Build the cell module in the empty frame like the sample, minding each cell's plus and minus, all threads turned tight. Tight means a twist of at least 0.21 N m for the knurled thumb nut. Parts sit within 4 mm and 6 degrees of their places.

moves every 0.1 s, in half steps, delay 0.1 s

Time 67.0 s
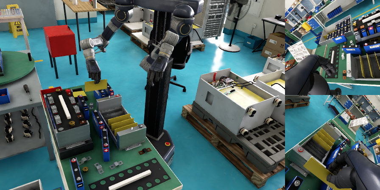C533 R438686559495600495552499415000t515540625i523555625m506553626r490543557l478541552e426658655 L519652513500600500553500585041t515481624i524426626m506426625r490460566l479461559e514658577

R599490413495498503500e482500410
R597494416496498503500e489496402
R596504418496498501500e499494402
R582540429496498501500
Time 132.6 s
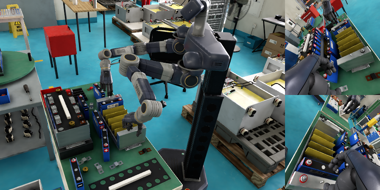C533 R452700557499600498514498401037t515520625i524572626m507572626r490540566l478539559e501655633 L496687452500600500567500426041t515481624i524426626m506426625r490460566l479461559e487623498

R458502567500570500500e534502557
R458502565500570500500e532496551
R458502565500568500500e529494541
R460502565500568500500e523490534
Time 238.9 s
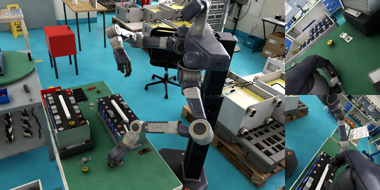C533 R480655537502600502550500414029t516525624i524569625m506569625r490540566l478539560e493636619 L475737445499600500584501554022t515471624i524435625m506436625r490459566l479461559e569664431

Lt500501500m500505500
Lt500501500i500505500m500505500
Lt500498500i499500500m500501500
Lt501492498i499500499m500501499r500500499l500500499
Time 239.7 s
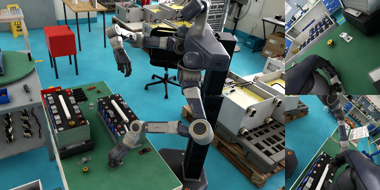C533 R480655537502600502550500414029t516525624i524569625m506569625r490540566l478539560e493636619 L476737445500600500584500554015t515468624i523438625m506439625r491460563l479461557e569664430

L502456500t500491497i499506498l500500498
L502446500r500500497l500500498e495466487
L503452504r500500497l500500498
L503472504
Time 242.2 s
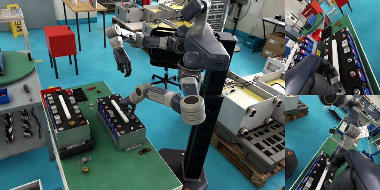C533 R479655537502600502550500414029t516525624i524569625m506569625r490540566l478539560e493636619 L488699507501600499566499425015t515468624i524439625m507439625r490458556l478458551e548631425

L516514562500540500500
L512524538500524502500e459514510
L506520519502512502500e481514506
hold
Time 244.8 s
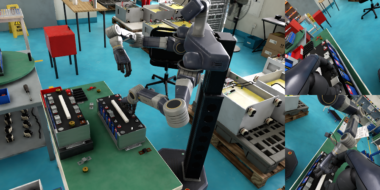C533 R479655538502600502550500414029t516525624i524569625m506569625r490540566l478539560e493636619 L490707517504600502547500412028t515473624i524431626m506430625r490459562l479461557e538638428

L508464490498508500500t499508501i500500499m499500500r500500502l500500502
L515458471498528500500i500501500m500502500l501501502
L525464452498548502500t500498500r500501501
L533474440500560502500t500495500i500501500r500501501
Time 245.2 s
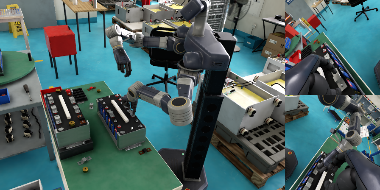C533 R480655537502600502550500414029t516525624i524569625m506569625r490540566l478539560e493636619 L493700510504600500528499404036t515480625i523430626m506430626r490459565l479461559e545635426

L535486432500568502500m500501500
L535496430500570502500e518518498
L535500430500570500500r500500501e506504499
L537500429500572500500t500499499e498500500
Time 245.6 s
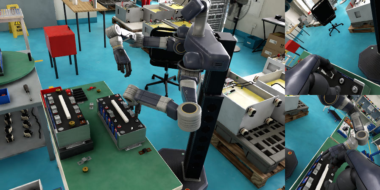C533 R480655537502600502550500414029t516525624i524569625m506569625r490540566l478539560e493636619 L500698497502600500483500402030t515476625i523431625m506431625r490460565l479461559e550639425

L537502429498572500500e498496498
L537510429498570502500e494494501
L537522429500568500500e494498501
L534550434500564500500e494508501
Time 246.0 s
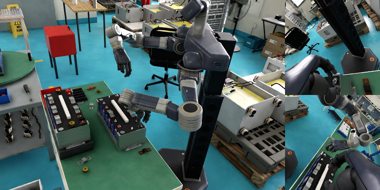C533 R480655537502600502550500414029t516525624i524569625m506569625r490540566l478539560e493636619 L509700479500600500430500429029t515475624i523431625m506431625r490460566l479461559e552639424

L528580444498554500500e491524504
L518598466498534500500e487540507
L508602488498514500500e485548509
L504584499498504500500e487540509
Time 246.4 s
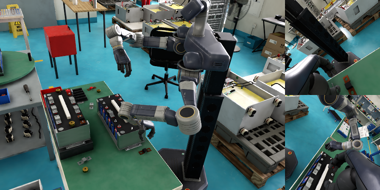C533 R479655537502600502550500414029t516525624i524569625m506569625r490540566l478539560e493636619 L513721471500600501413500450029t515475624i523431625m506431625r490460566l479461559e550647426

L502556502
L502528502
hold
hold
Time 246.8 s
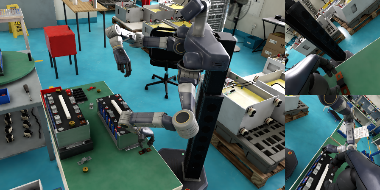C533 R480655537502600502550500414029t516525624i524569625m506569625r490540566l478539560e493636619 L513728471500600500413500451029t515475624i523431625m506431625r490460566l479461559e549650427

hold
L500518502
L500538502
L502540502
L502530502
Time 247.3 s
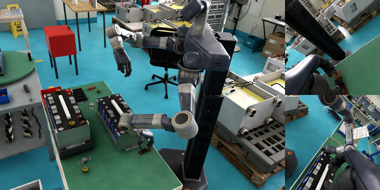C533 R479655537502600502550500414029t516525624i524569625m506569625r490540566l478539560e493636619 L513734471500600500413500451029t515475624i523431625m506431625r490460566l479461559e548654428

L503516504
L502504502
hold
hold
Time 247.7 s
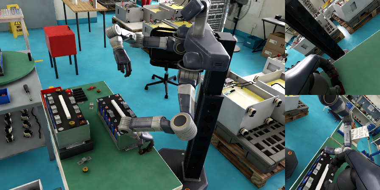C533 R480655537502600502550500414029t516525624i524569625m506569625r490540566l478539560e493636619 L513737471500600500413500451029t515475624i523432625m506432625r490460566l479461559e548655428

Lt500497500i500503500m500504500
Lt500496500i500504500m500505500
hold
Lt500497500i500505500m500505500
Lt500497500i500505500m500505500
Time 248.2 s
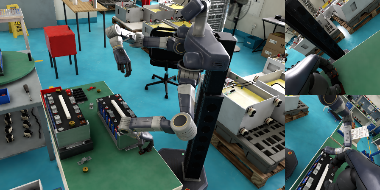C533 R480655537502600502550500414029t516525624i524569625m506569625r490540566l478539560e493636619 L513737471500600500413500451021t515471624i524434625m506436625r490460566l479461559e548655428

Lt500497500m500505500
Lt500501500i500499500m500501500
Lt500496499i500500499m500502499r500500499
Lt500492498i500503499m500503498r500500497l500500498
Lt501489497i499505499m500505498l501500497
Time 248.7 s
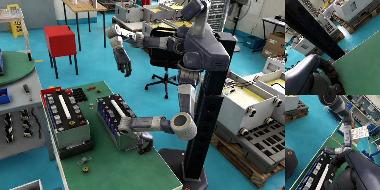C533 R480655537502600502550500414029t516525624i524569625m506569625r490540566l478539560e493636619 L513737471500600500413500451017t515470624i523438625m506439625r490460566l479461559e548655428

L502496502r500500497
L502480502m499506498r500500497l501499497
L502460502i500504499r500500497
L502448502r500500497l500500498e498468492
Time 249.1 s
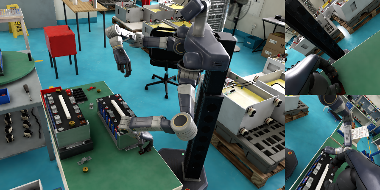C533 R479655537502600502550500414029t516525624i524569625m506569625r490540566l478539560e493636619 L513734471500600500413500451015t516469624i523439625m506440625r490460562l479461556e549654427

L502448502t500490498r500500497l500500498
L502468502
L502490502r500499497l500499498
hold
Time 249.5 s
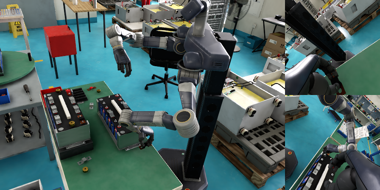C533 R480655538502600502550500414029t516525624i524569625m506569625r490540566l478539560e493636619 L513726471499600500413500451015t515469624i524439625m506440625r490460559l479460553e550649426

hold
Li499505499m500506498r500499499l500499499
R504498507 L502496502
R504498530500506500500 L500486502
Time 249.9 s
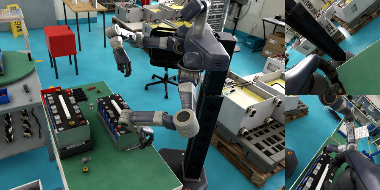C533 R479655538502600502550500414029t516525624i524569625m506569625r490540566l478539560e493636619 L513726471500600500413500451015t515469624i524439625m506440625r490458557l478459552e550649426

R505500558500512500500 L500474502t500490497r499499499l500499499
R509500586498518500500e529514584 L503470504
R511498606498522500500e539516594 L503474504
R510498612500524502500e549520594 L503484504
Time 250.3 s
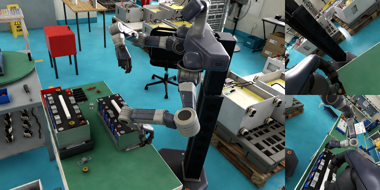C533 R481655555502600501538500408029t516525624i524569625m506569625r490540566l478539560e499640636 L513720471499600500413500451015t515469624i523440625m506440625r490458556l478458551e550647426

R510500610500526502500e554516585
R509500608500524500500e561518582 L502498500
R509498608500524500500e563518571
R510500610500524500500e568516566
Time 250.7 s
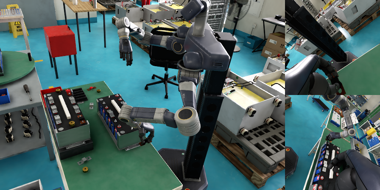C533 R482655579501600500520500402029t516525624i524569625m506569625r490540566l478539560e513644655 L513720471500600500413500451015t515469624i523440625m506440625r490458556l478458551e550646426

R510500610500524500500
R510498610500524500500e569510550
R509500606502522502500e578490552
R507500586502518502500e567484542
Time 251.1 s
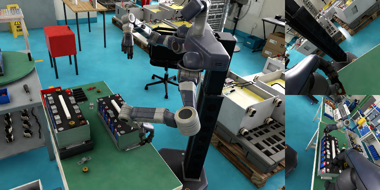C533 R483655601500600499504499400029t516525624i524569625m506569625r490540566l478539560e526647665 L513720471500600500413500451015t515469624i523440625m506440625r490458556l478458551e550646426

R506498562500514500500e543492524
R504498532500508500500e520498510 L502500500
R502500510e504502501
hold
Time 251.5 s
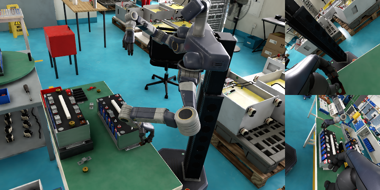C533 R484655612500600500495500400029t516525624i524569625m506569625r490540566l478539560e537645671 L513720471500600500413500451015t515469624i523440625m506440625r490458556l478458551e550646426

hold
hold
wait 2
R502498498 L502500498
hold
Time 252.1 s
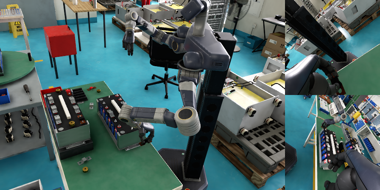C533 R484655612500600500495500400029t516525624i524569625m506569625r490540566l478539560e537645671 L513720471500600500413500451015t515469624i523440625m506440625r490458556l478458551e550646426

hold
hold
L502498502
B500500505
B500499513
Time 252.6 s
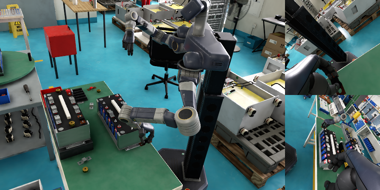C533 R484655612500600500495500400029t516525624i524569625m506569625r490540566l478539560e536645671 L513720471500600500413500450015t515469624i523440625m506440625r490458556l478458551e551646425

B500498522
B500497531
B500496540
B500496548
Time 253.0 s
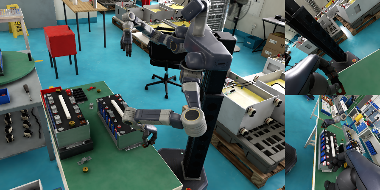C533 R479655605500600500503500400029t516525624i524569625m506569625r490540566l478539560e525645667 L519720466500600500417500444015t515469624i523440625m506440625r490458556l478458551e563646424

Lt499490497i499505498m500505498r500499500 B500496554
B500495560
B499494566
B499494571
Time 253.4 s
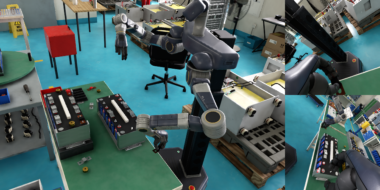C533 R471655588500600500520500402029t516525624i524569625m506569625r490540566l478539560e504645657 L535720458500600500428500430015t514469624i523440625m506440625r490457556l478458551e586646425

B500494575
B500493577
B500493578
R502500502 B500493579
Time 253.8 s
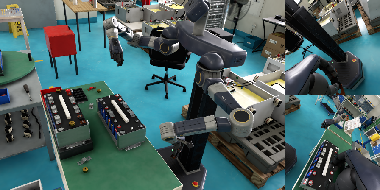C533 R466655563500600500543500410029t516525624i524569625m506569625r490540566l478539560e482645638 L558720452500600500447500415015t514469624i523440625m506440625r490457556l478458551e616646432

B500493579
B500493577
B500494574
B500494570
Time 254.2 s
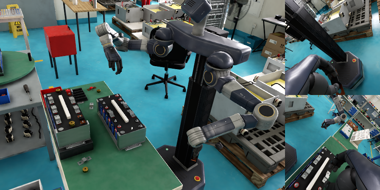C533 R466655537500600500563500422029t516525624i524569625m506569625r490540566l478539560e464645614 L582720452500600500469500405015t514469624i523440625m506440625r490457556l478458551e644646446

B500494565
B500495559
R501500504500500500500 B500496553
B500496546
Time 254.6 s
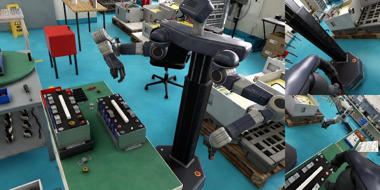C533 R471655517500600500577500436029t516525624i524569625m506569625r490540566l478539560e454645592 L602720456500600500488500401015t514469624i523440625m506440625r490457556l478458551e662646461

Lt501490497 B500497538
R500498502 B500498530
B499498521
B499498512
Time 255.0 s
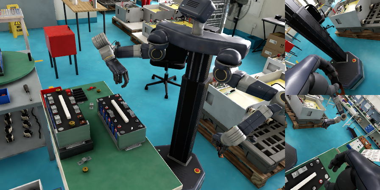C533 R476655506500600500584500445029t516525624i524569625m506569625r490540566l478539560e451645580 L612720460500600500499500400015t514469624i523440625m506440625r490457556l478458551e671646470

hold
hold
hold
hold
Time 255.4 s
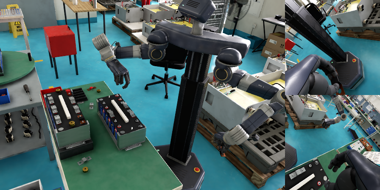C533 R476655505500600500584500446029t516525624i524569625m506569625r490540566l478539560e450645580 L613720461500600500500500400015t514469624i523440625m506440625r490457556l478458551e671646471

hold
hold
L487482507500498500500
L466466513500496500500
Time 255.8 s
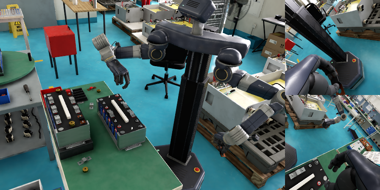C533 R476655505500600500584500446029t516525624i524569625m506569625r490540566l478539560e450645580 L613719461500600500501500400015t514469624i523440625m506440625r490457556l478458551e671646471

L431464524500492500500
L401470534500488500500e452510452
L385476539500486498500e440508443
L381480540500486500500e425514441
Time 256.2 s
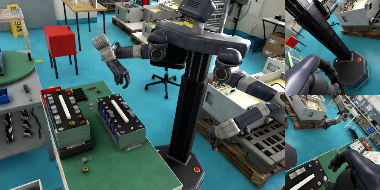C533 R476655505500600500584500446029t516525624i524569625m506569625r490540566l478539560e450645580 L596712466501600500507500400015t514469624i523440625m506440625r490457556l478458551e662647461

L379482540500486500500e417514443
L379482540500484500500e408512447
L380480542500484502500t502490498e401512454
L380482542500486502500e397510461
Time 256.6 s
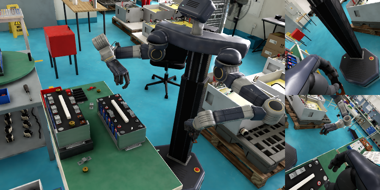C533 R476655505500600500584500446029t516525624i524569625m506569625r490540566l478539560e450645580 L569708475502600500519500402015t514469624i523440625m506440625r490457556l478458551e642650449

L379482540500486502500e388502467
L377482539500484502500e387498475
L379482538500484500500e387500486
L379482540500484500500e385492494
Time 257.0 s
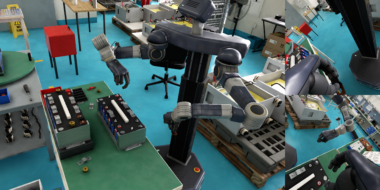C533 R476655505500600500584500446029t516525624i524569625m506569625r490540566l478539560e450645580 L542704484502600501529500404015t515469625i523440625m506440625r490457556l478458551e616650444

L379480540500484502500e387490504
L381482538498486502500e389490514
L390488534498486502500e396494522
L404496529500488502500e413496525
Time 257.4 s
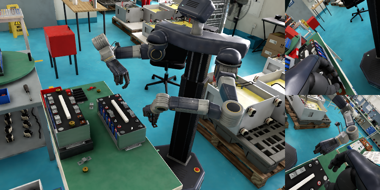C533 R476655505500600500584500446029t516525624i524569625m506569625r490540566l478539560e450645580 L515701492503600501539500408015t515469625i523440625m506440625r490457556l478458551e592647446

L434510519500492502500e441502522
L465520509498494502500
L488516502
hold
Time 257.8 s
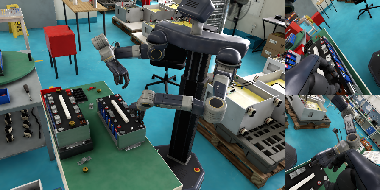C533 R476655505500600500584500446029t516525624i524569625m506569625r490540566l478539560e450645580 L502703496503600501545500410015t515469625i523440625m506440625r490457556l478458551e583648450

hold
hold
hold
hold
L504498497
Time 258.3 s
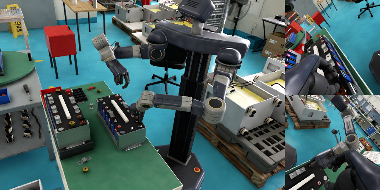C533 R476655505500600500584500446029t516525624i524569625m506569625r490540566l478539560e450645580 L502703496502600501545500411015t515469625i523440625m506440625r490457556l478458551e583648449

Lt500490497
hold
hold
L502506502502500498500
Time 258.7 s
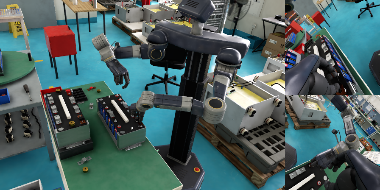C533 R476655505500600500584500446029t516525624i524569625m506569625r490540566l478539560e450645580 L502703496502600501545500411015t515469624i523440625m506440625r490457556l478458551e584648449

L502514502502498498500
L502516502502498498500
L502516502
L502510502
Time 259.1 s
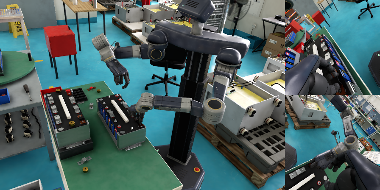C533 R476655505500600500584500446029t516525624i524569625m506569625r490540566l478539560e450645580 L502706496504600502546500411015t515469624i523440625m506440625r490457556l478458551e583650450

hold
L502500502
hold
Lt500493498i500503499m500504499
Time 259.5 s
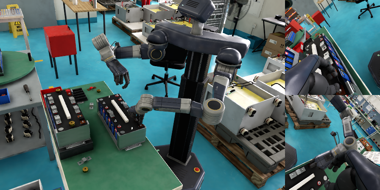C533 R476655505500600500584500446029t516525624i524569625m506569625r490540566l478539560e450645580 L502707496504600502546500411015t515469624i523440625m506440625r490457556l478458551e583651450

Lt500497500i500501500m500501500
Lt500501500i500499500m500499500
Lt500502500i500498500m500497500
Lt500503500i500496500m500496500
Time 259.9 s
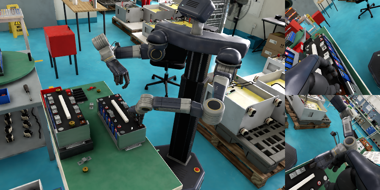C533 R476655505500600500584500446029t516525624i524569625m506569625r490540566l478539560e450645580 L502707496504600502546500411017t515470625i523439625m506438626r490457556l478458551e583651450

Lt500505500i500496500m500496500
Lt500507500i500495500m500492500r500502503l501502503
Lt500508500i500496500m500492500r500501503l500501504
Lt500508500i500497500m500493500r500502506l500501504
